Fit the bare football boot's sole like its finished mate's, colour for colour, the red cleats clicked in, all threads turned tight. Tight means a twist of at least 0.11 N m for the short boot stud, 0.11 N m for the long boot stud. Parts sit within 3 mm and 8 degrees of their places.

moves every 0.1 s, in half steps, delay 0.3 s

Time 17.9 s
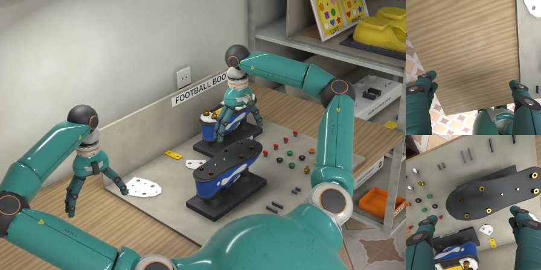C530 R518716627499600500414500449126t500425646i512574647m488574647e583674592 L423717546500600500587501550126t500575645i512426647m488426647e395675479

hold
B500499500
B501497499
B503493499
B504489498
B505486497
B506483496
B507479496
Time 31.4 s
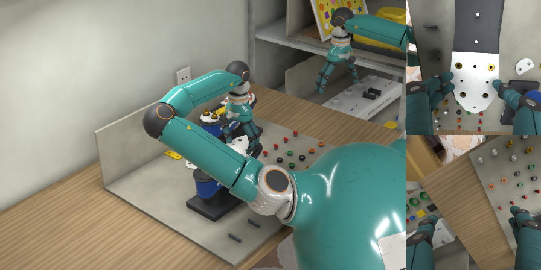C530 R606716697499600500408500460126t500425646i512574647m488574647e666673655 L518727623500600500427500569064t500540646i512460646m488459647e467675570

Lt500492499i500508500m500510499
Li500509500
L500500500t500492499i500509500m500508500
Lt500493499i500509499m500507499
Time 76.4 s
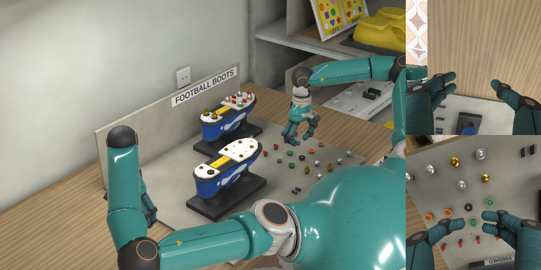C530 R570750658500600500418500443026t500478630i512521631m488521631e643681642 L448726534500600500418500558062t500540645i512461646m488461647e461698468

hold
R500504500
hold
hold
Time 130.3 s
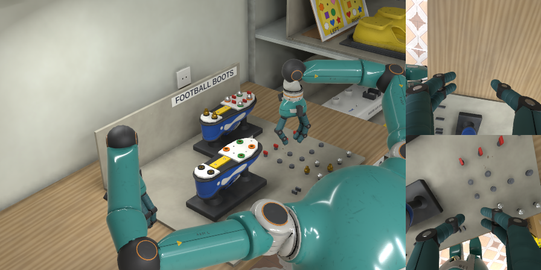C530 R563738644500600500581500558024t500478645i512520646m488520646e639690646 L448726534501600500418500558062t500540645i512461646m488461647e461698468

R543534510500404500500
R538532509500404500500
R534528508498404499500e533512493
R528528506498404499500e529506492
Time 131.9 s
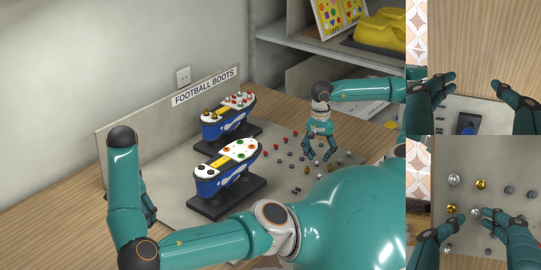C530 R583757648500600500413500549028t500477646i512522646m488522646e658701644 L448726534500600500418500558062t500540645i512461646m488461647e461698468

R498524499
R498524499
R500516500
R500508500
R500504500
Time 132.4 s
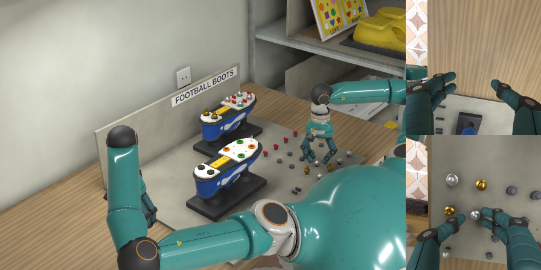C530 R583760648500600500413500549028t500477646i512522646m488522646e658702644 L448726534500600500418500558062t500540645i512461646m488461647e461698468

hold
hold
hold
Rt500505500i500495500m500496500
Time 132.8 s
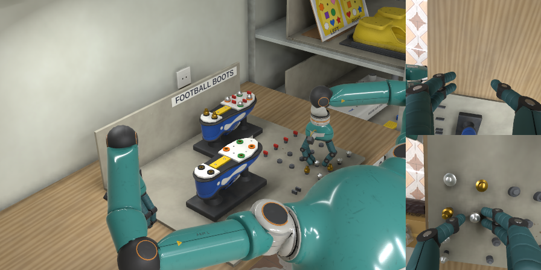C530 R583761648500600500413500549028t500477646i512522646m488522646e658703644 L448726534500600500418500558062t500540645i512461646m488461647e461698468

hold
Rt500505500i500495500m500496500
Rt500505500i500495500m500496500
Rt500505500i500495500m500496500
Rt500505500i500495500m500496500
Rt500505500i500495500m500496500
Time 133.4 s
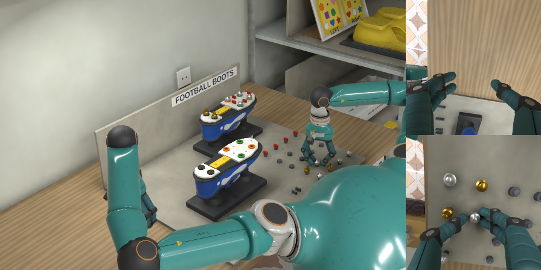C530 R583761648500600500413500549018t500482646i512517647m488518646e658703644 L448726534500600500418500558062t500540645i512461646m488461647e461698468

Rt500502499i500499499m500499500
Rt500506497i500496498m500496498
Rt500509495i500494497m500493497
Rt500510495i500492497m500492497
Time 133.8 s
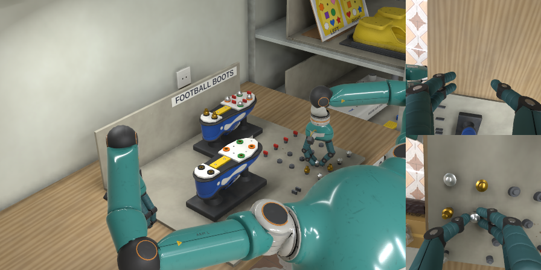C530 R583761648500600500413500549011t500486646i512513647m488515647e658703644 L448726534500600500418500558062t500540645i512461646m488461647e461698468

Rm500492497
Rt500509497
Rm500491497
hold
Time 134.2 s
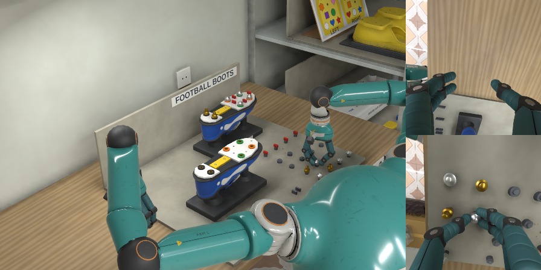C530 R583761648500600500413500549008t500488644i512512646m488515646e658703644 L448726534500600500418500558062t500540645i512461646m488461647e461698468

R500498500
R500494500
R500484500
R498470499
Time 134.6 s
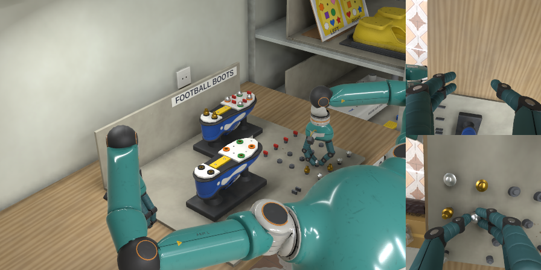C530 R583761648500600500413500549008t500488645i512512646m488515646e658703644 L448726534500600500418500558062t500540645i512461646m488461647e461698468

R488452493500496500500e487478500
R469434484500492500500
R448426476500488500500
R434428467500484500500
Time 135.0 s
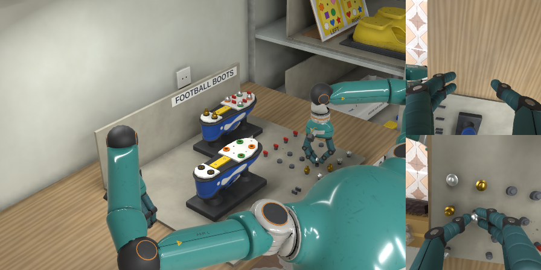C530 R583758648500600500413500549008t500488645i512512646m488515646e658702644 L448726534500600500418500558062t500540645i512461646m488461647e461698468

R426432461500482500500
R420436459500480500500e410468506
R419440458500480500500
R417444457500480500500
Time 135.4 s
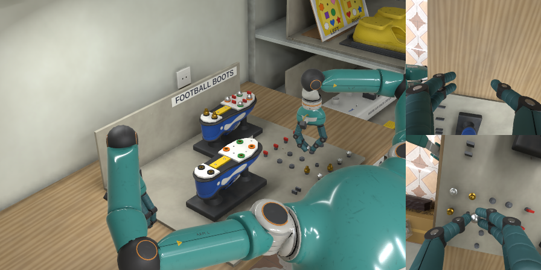C530 R571741642500600500408500540008t500488645i512512646m488515646e642695647 L448726534500600500418500558062t500540645i512461646m488461647e461698468

R417448457500480500500
R413454456500480500500
R411458455500480500500e405472473
R410462454499482502500e405472466
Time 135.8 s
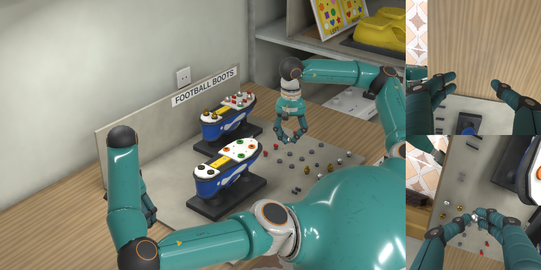C530 R555729634500600500404500527008t500488645i512512646m488515646e627690647 L448726534500600500418500558062t500540645i512461646m488461647e461698468

R412474453500482503500e412480463
R417488457502480501500e416490461
R431504465500482500500e434500467
R449522474500486500500
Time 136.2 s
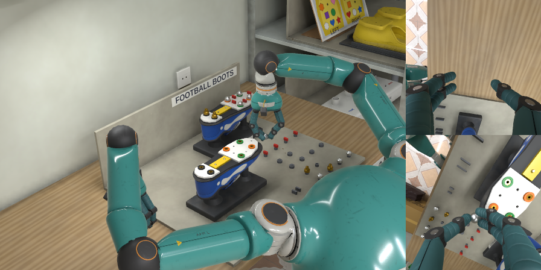C530 R534719622500600499401501511008t500488645i512512646m488515646e600683639 L448726534500600500418500558062t500540645i512461646m488461647e461698468

R471530485500490503500
R486528495
R496518499500498500500
hold
